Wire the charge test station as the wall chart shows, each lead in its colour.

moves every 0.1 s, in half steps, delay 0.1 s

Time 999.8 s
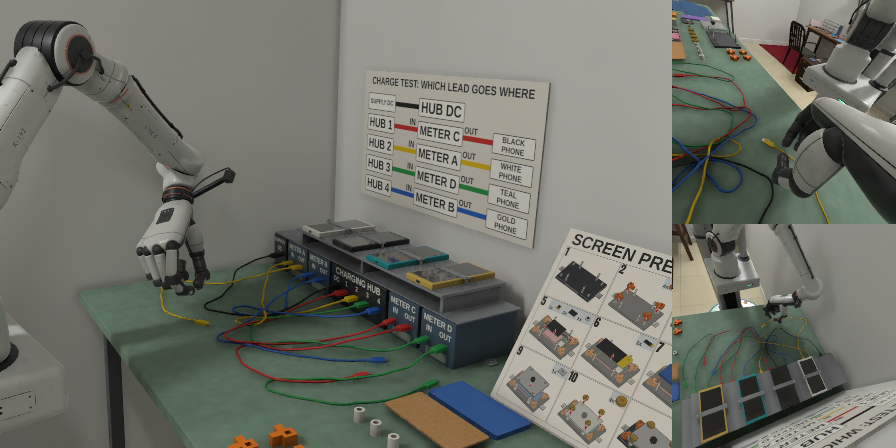C514 R431624578530595490465501406003t524549654i525584657m509561605r486557594l470555585e388506537

R477520484499508502500
hold
hold
hold
R520510490501506504500
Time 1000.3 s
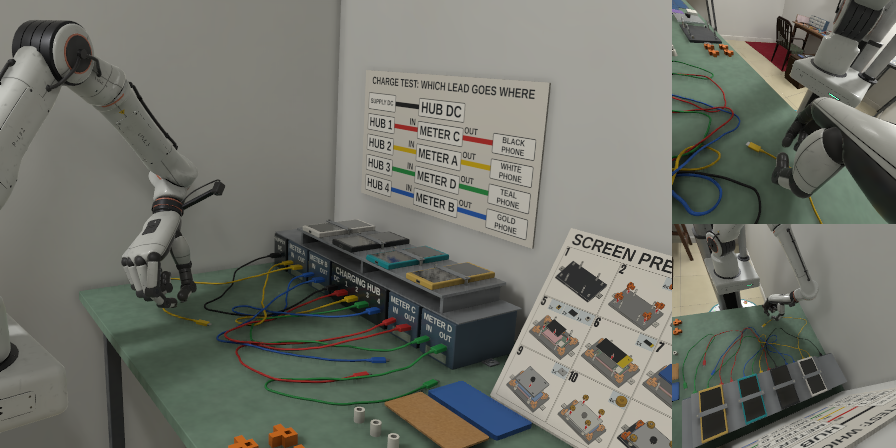C514 R426628574529595487459500409003t524549654i525584657m509561605r486557594l470555585e387506537

R536522481504510507500
R542528480505510509500
R533524485504508507500
R520522490i501500500
R507518494500502500500
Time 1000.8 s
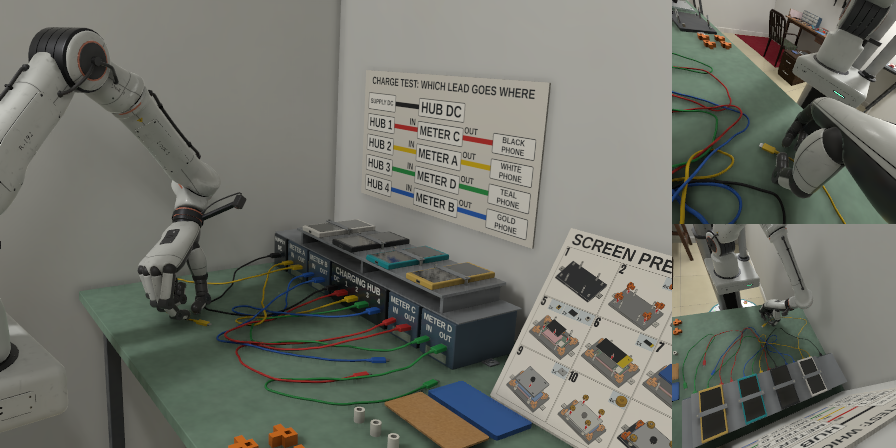C514 R433634571522597488453500412003t524549654i525584657m509561605r486557594l470555585e394509537

hold
R499502498t500500501i499500500
hold
hold
Ri499500500
Rt500502501i500498501
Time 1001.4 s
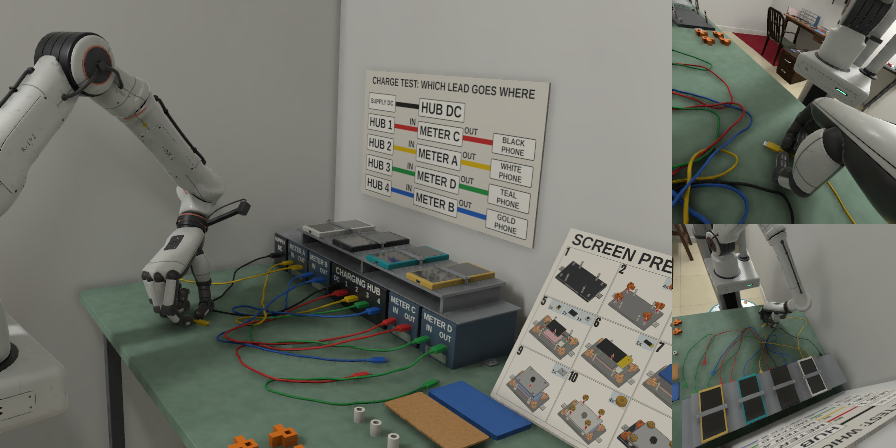C514 R434636571522597488452500412002t525550654i525584656m509562606r486557594l470555585e395510538

R499504496t499504501i500496501
Ri501495500
Rt499503500i500495500
Rt500503500i501495500
Ri500495500
Rt500503501
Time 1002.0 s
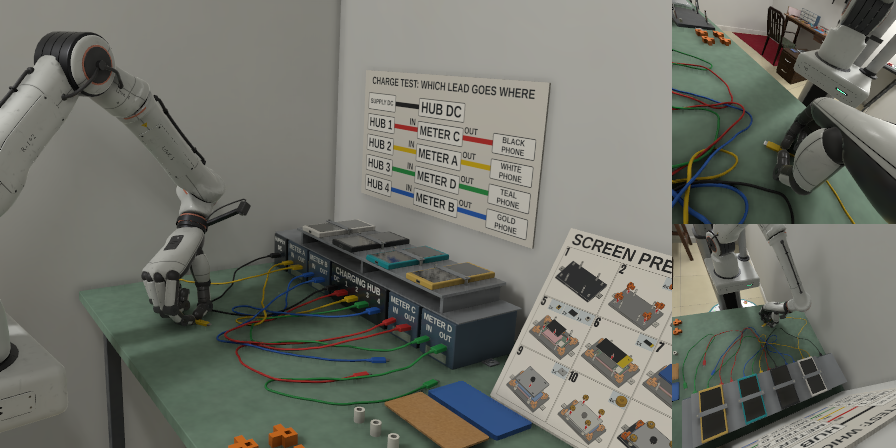C514 R434636571522597488452500412000t525555654i527577656m509561605r486557594l470555585e395510538

Ri500496500
Rt500503501i501496500
Rt500503501
Rt499500500i500499500
Rt500506497i501493496m500500498r500500498l500500498
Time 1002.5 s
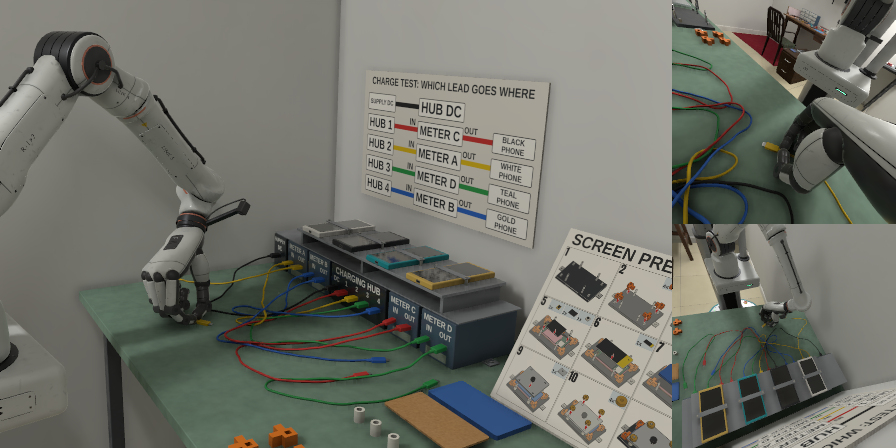C514 R434636571522597488452500413000t525556655i527575657m509561605r486557594l470555585e395510538

Rt501513493i502487492m500500495r500500496l501500496
Rt502518490i503482489r500500496
Ri504482489m500500495r500500496l501501496
Rm500500495r500500496l501501496
R499500496r500500496
R499492496m500500496r500501496l501501497
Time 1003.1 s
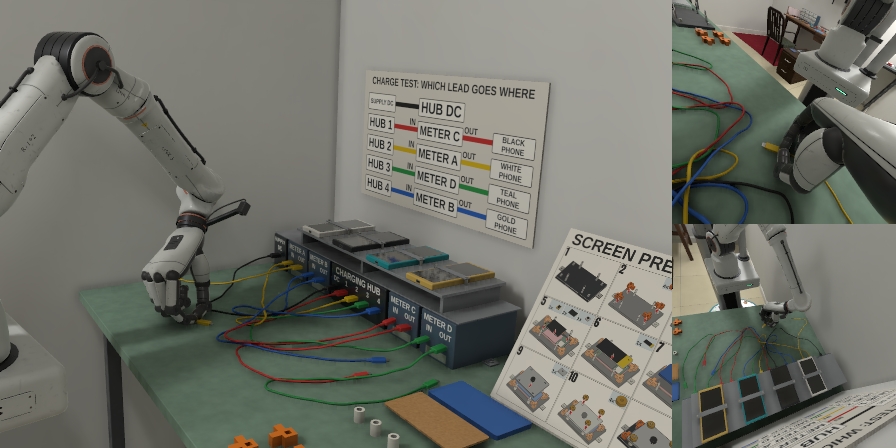C514 R434636571522597488452500412000t525557654i527574656m509562598r486557588l470556579e395510538

R498482499499500498500m500500496r499501496l500501497
R496470501498500494500t502516491i503484490m500500496r499501496l500501497
R492468502495500491500t501512494i502488493m500500496r499501496l500501497
R494480500t501508496i502492495m500501496r500501496l500501497
R498492499t501510495i502490494r500502497
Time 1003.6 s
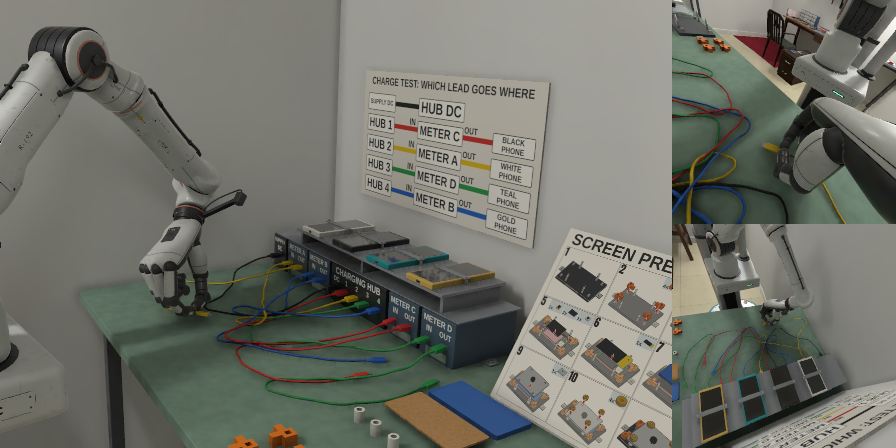C514 R433630571526595486452500412000t525556654i526574657m509562591r486558581l469558574e393508537

Ri502491494m500502498l500501498
Rt501509496i502491495r499502499
Rr499502499l500501500
R505492503500496500500
R513480509502488499500r500501500
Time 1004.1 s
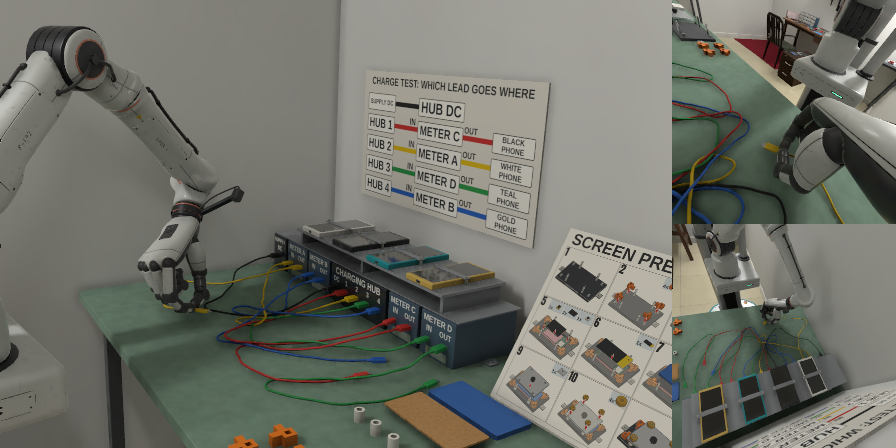C514 R433630571526595485452500412000t525556655i528574657m509564589r486560579l469560572e393508537

R519466517502478499500
R528454525502472499500
R531454531501468498500t500510495i501490494
R534458534503466497500t500512494i501489493
R536462540504466499500t501513493i502487492
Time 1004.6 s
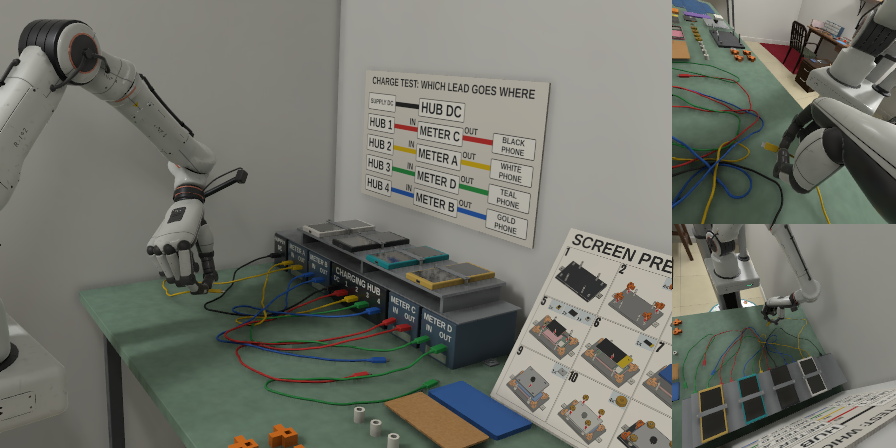C514 R440620579529596494475502403000t526557655i528574657m509564589r486561579l469560572e389505535

R537466542502466499500t501515492i502485491
R537470544502464499500t501517491i501484490
R537472542504466499500t499519490i498483489
R539472543503466497500t502517490i503483489
R537472544503466497500t502515492i503486491
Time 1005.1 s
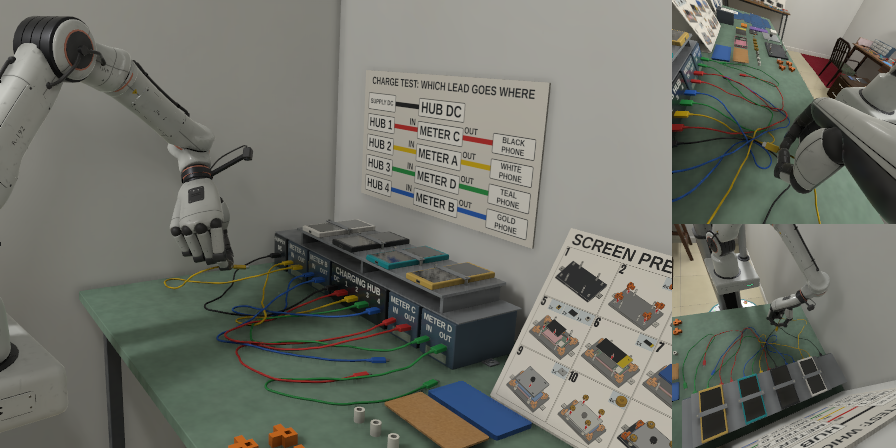C514 R451612592528596506507504400000t524557655i526574657m509564589r486561579l469560572e389505535

R538474546504466499500t502517491i503484490
R541476543504466499500t503518489i504482488
R544480546504468499500t503519489
R548480553504474499500t502519489i503481487
R553486556504480499500
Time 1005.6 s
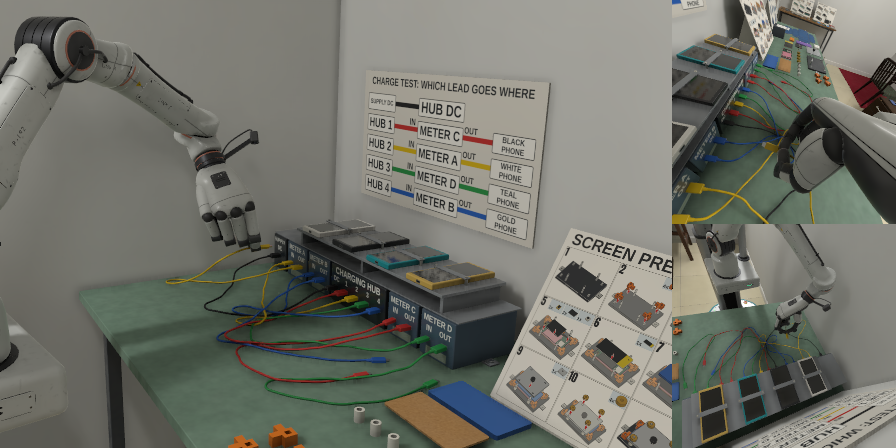C514 R461606604525596516536506407000t525557655i527574657m509564589r486561579l469560572e390505535

R555490557504484499500
R552492552504486499500
R543494542504488499500
R536498531504492499500
R531500520
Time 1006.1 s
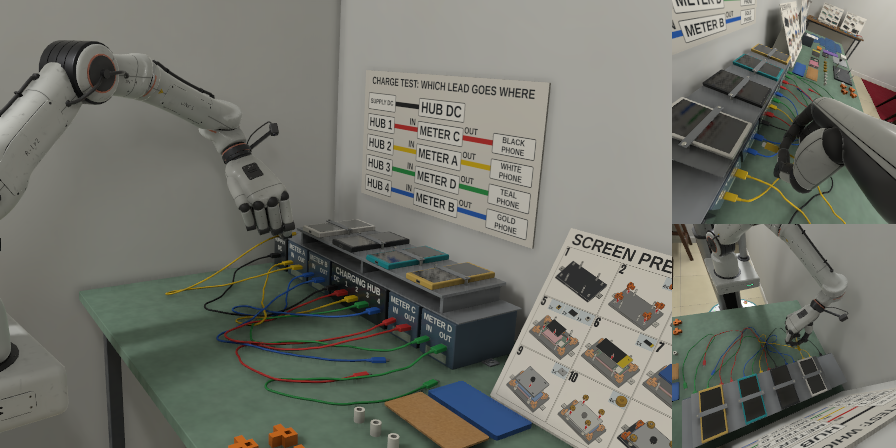C514 R474604619521595521549508413000t525557655i527574657m509564589r486561579l469560572e396515542

R519500509
R509500502
Rt502517490i503483489
R499498496t501513493i502487492m500500499r500501499l500500499
Rt501509495i502491494
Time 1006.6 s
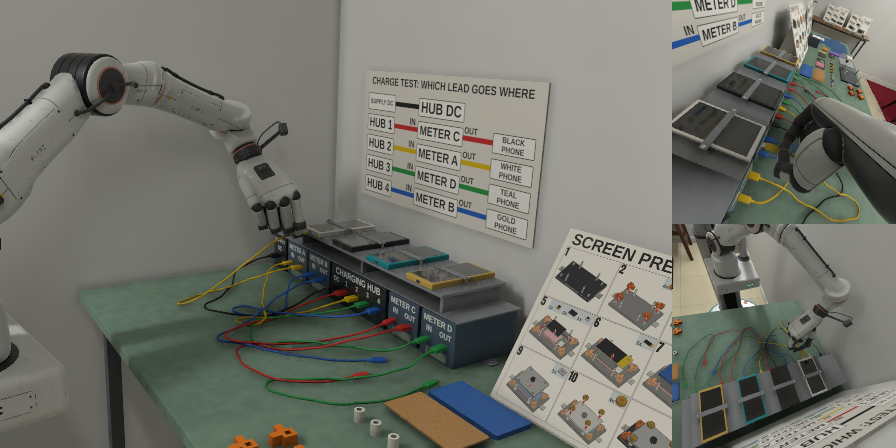C514 R479604623521595522551508414000t525557655i527574657m509564589r486561579l468560572e398518544

hold
Ri498491494l501500500
Rm500500501
hold
Rr499500500l501499501
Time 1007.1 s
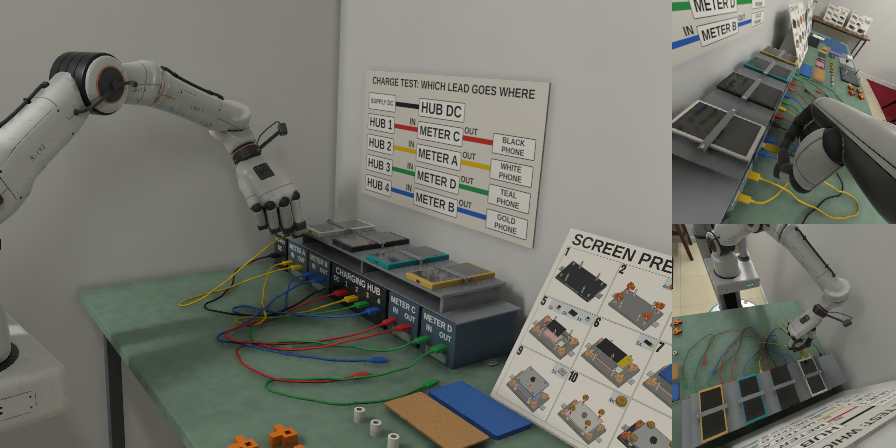C514 R479604623522595522551509414000t525557655i526574657m509564588r486562578l468560571e398518544

hold
R501498498505498505500
R506498498510498507500
R508498498513498511500t501511495i502489494
R508498498515498510500t502513493i503487492
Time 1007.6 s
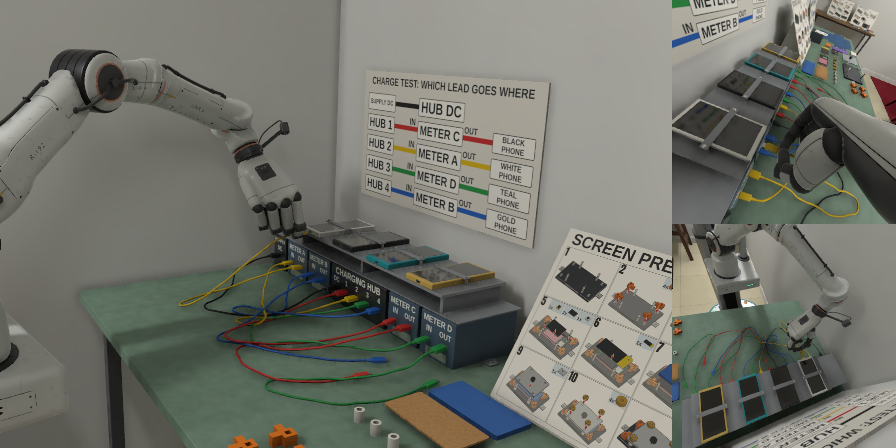C514 R479604623519595526551513415000t524557655i526574657m509564588r485561579l469559572e399517543

R505496496512500507500t502515492i503486491
Rt502517491i503484490
Rt502514492i503486491
Rt501509495i502490494m500500499l500501500
Ri501490494
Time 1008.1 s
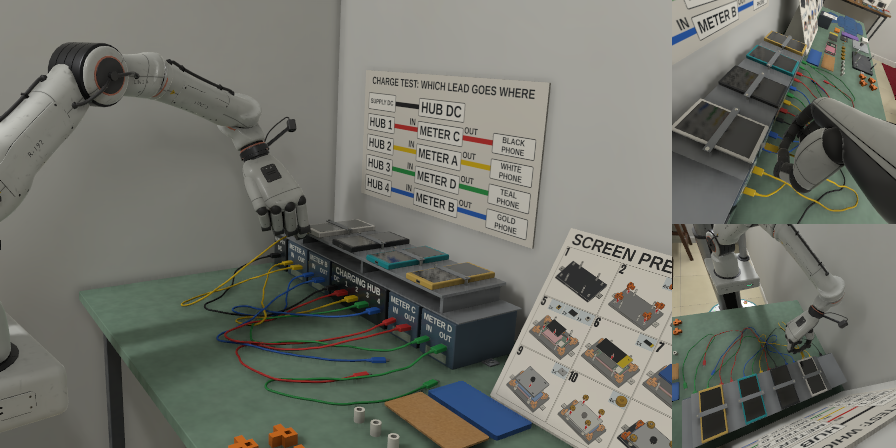C514 R480604624514593533550522417000t525557655i527574658m509564589r485561579l469559572e400514540

Rm500501500
Rm500500501l501500500
hold
hold
R501498498
